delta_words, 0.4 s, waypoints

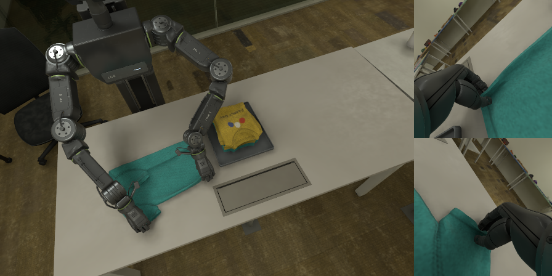R -345 984 250, 0 100 -1, 68 -1 -74, 10, tips 12 27 104, 18 48 106, 3 51 106, -10 52 102, -24 50 92. L -109 983 439, 0 100 0, -40 0 92, 8, tips 12 -27 105, 18 -47 106, 3 -48 105, -10 -49 102, -23 -51 92. Base. Camera 997, -8 83 55, 100 10 0

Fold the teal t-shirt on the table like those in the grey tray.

R left 4 down 3 away 4 tipaway 0 close 10t500507500i500491498m500491499r500494500l501492500 L left 1 down 3 away 6 tipaway 0 close 8t501490499i500507499m500508500r500509500l500508500 B500500500
